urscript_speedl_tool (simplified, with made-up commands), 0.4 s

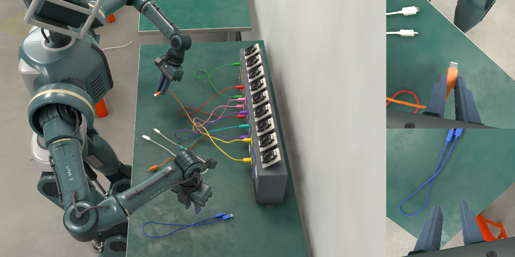R -31 1250 885, 4 100 6, 84 0 -54, 24. L -154 1329 1487, -39 88 -25, -54 0 84, 13. Base. Camera 1427, -2 72 69, 100 2 0

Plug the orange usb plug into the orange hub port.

right: speedl(in_tool([0.000, 0.000, 0.000, 0.00, 0.00, 0.00]), a=5)
right: rq_move(200)
left: speedl(in_tool([-0.005, -0.004, -0.059, 0.26, -0.01, -0.51]), a=5)
left: rq_move(255)
set_base([0.000, 0.000, 0.000])
